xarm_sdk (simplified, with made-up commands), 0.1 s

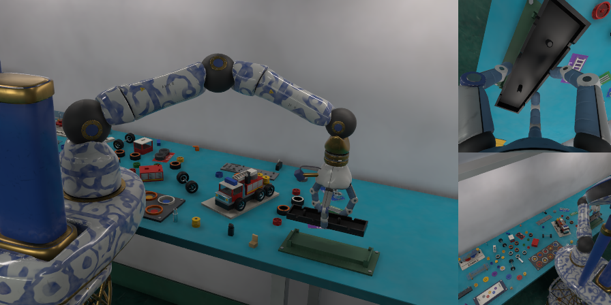R 280 -557 99, -1 1 -100, 100 -9 -2, 63, tips 0 -48 146, 29 19 144, -30 19 144. Base. Camera -916 -680 757, 88 29 -39, 33 -94 2
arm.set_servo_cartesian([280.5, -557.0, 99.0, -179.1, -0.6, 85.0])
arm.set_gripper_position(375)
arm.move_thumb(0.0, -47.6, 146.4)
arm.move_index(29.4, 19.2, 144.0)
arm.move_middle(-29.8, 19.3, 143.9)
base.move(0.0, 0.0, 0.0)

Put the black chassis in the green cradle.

arm.set_servo_cartesian([272.2, -569.4, 67.9, -179.1, 0.1, 84.3])
arm.set_gripper_position(284)
arm.move_thumb(0.0, -35.8, 145.1)
arm.move_index(27.2, 11.3, 142.7)
arm.move_middle(-26.9, 11.5, 142.2)
base.move(-0.2, 0.0, 0.0)
